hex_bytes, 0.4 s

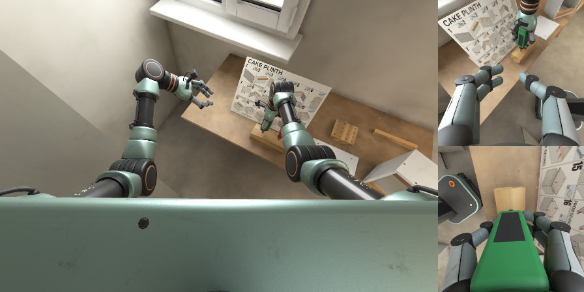R 225 753 465, -1 100 1, 50 0 86, 35, tips 0 -27 145, 12 25 146, -12 26 146. L -40 569 474, 75 65 15, 16 4 -99, 26, tips 0 22 146, 12 -21 146, -12 -21 147. Base. Camera 893, 0 91 42, 100 0 0

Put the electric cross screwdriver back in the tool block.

80280681A800800800D788007C783880083182580082E81D7FE7FA804800800800CB4800800800800800800800800800800800800
